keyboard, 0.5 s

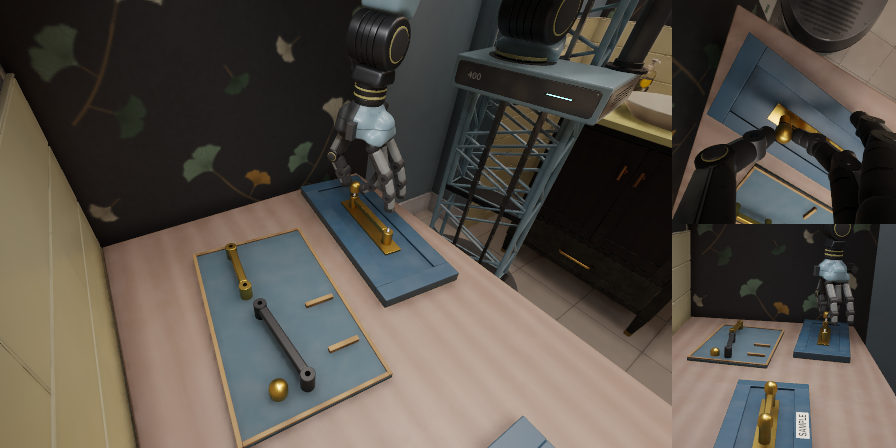R 63 374 634, -4 100 3, 86 5 -51, 20, tips 0 -23 175, 30 95 176, 0 20 178, -30 94 176. Base. Camera 461, 3 61 79, 100 -5 0

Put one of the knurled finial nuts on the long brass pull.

> f7 k1 l1 x15
